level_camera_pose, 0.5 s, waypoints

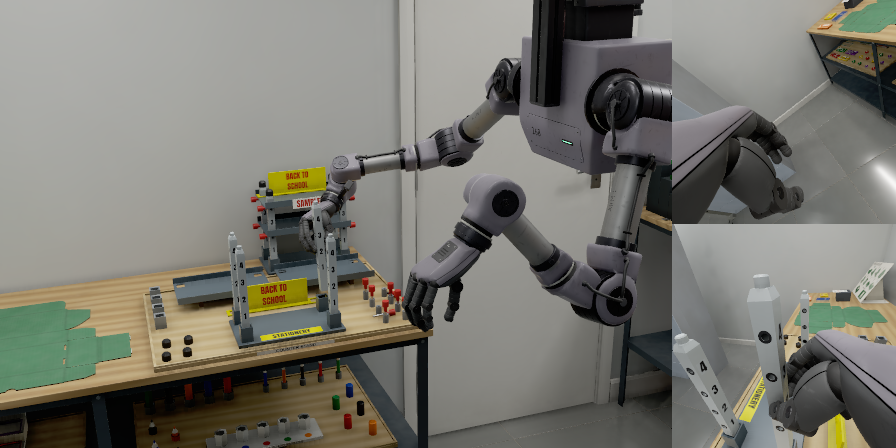R -73 697 1954, 13 76 -64, -96 -6 -27, 13, tips 15 31 124, 21 59 125, 5 58 125, -12 43 56, -28 40 51. L 142 553 1189, 0 100 0, 96 0 28, 38, tips 15 -21 124, 23 -73 125, 5 -73 125, -13 -74 122, -34 -74 109. Base. Camera 1738, -1 31 95, 100 4 0
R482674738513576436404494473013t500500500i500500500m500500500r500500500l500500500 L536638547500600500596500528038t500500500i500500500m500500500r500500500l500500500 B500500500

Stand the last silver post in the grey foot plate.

R482676738510574434404490475000t505537482i498480491m500482490 Lt500501500m500499500
